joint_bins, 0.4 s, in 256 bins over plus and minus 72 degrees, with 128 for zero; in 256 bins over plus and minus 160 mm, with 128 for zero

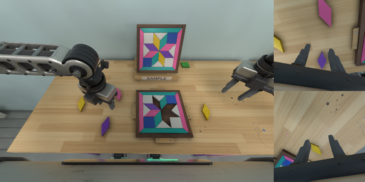R joints 56 88 -57 121 -91 90 -109, 330 -380 952, 0 0 -100, -63 -78 0, 47. L joints 85 44 -95 133 -98 86 66, 299 124 920, 0 -1 -100, -40 -92 1, 47. Torso joints 416. Base. Head 0 55. Camera 112 0 1278, 57 0 -82, 0 -100 0

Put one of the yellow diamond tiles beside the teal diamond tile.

128 128 128 128 128 128 128 110 127 166 126 125 126 123 107 109 128 128 128 128 128 128
